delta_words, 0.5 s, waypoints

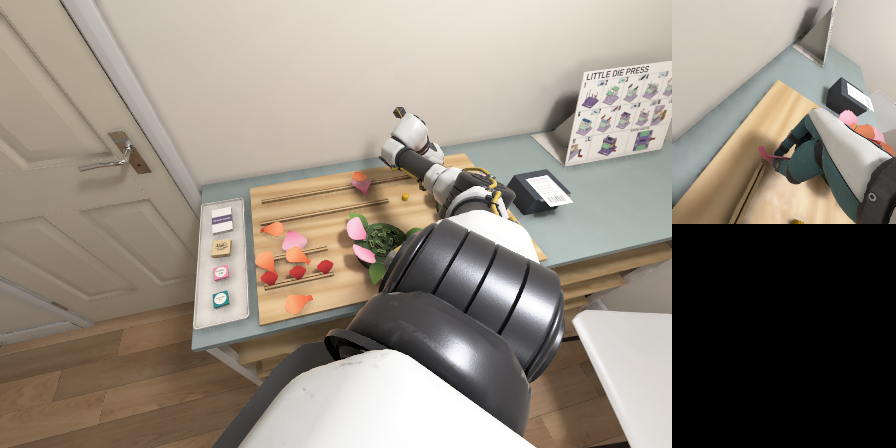R 274 628 703, -5 98 17, 96 0 28, 0, tips 13 29 124, 19 40 122, 7 45 64, -10 43 57, -22 42 51. Base. Head -53 53. Camera 691, 0 80 60, 100 0 0

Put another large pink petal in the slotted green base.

R up 17 away 1 tipaway 0t504515496i502491495m500500500r500501499l501499501 B500500500
